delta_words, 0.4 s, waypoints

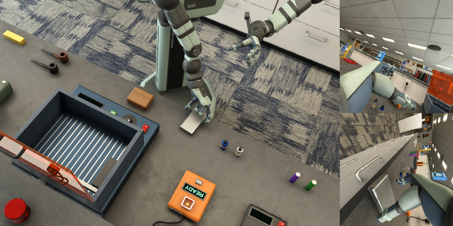R 168 1176 735, -30 86 -41, 81 0 -59, 81, tips 13 -11 103, 20 89 104, 5 90 105, -9 34 55. L 299 941 850, -83 3 -55, -50 37 78, 81, tips 13 10 103, 18 -89 104, 3 -89 105, -11 -90 102. Camera 1217, 4 85 53, 100 -5 0

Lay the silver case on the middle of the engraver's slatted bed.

R left 12 down 27 near 13t500500500i500500500m500500500r500500500 L left 1 tipaway 0
